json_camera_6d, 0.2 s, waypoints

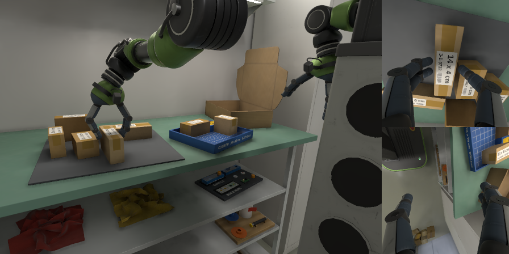R 358 -74 686, -21 82 53, -47 -56 68, 126, tips 0 -75 146, 12 74 147, -12 74 147. L -240 17 656, -4 96 27, -85 11 -51, 48, tips 0 33 146, 12 -32 146, -12 -32 146. Base. Camera 277, 4 -96 -27
{"right": {"position": [0.358, -0.074, 0.686], "rotation": [-0.855, 0.108, -0.507, -0.473, -0.563, 0.678], "gripper": 0.126, "thumb": [0.000, -0.075, 0.146], "index": [0.012, 0.074, 0.147], "middle": [-0.012, 0.074, 0.147]}, "left": {"position": [-0.240, 0.017, 0.656], "rotation": [0.520, 0.247, -0.817, -0.853, 0.108, -0.511], "gripper": 0.048, "thumb": [0.000, 0.033, 0.146], "index": [0.012, -0.032, 0.146], "middle": [-0.012, -0.032, 0.146]}, "base": [0.000, 0.000, 0.000]}

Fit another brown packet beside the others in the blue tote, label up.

{"right": {"position": [0.359, -0.074, 0.686], "rotation": [-0.855, 0.113, -0.506, -0.474, -0.565, 0.675], "gripper": 0.126, "thumb": [0.000, -0.075, 0.146], "index": [0.012, 0.074, 0.147], "middle": [-0.012, 0.074, 0.147]}, "left": {"position": [-0.240, 0.017, 0.656], "rotation": [0.520, 0.248, -0.817, -0.853, 0.105, -0.511], "gripper": 0.037, "thumb": [0.000, 0.026, 0.146], "index": [0.012, -0.026, 0.146], "middle": [-0.012, -0.026, 0.146]}, "base": [0.000, 0.000, 0.000]}
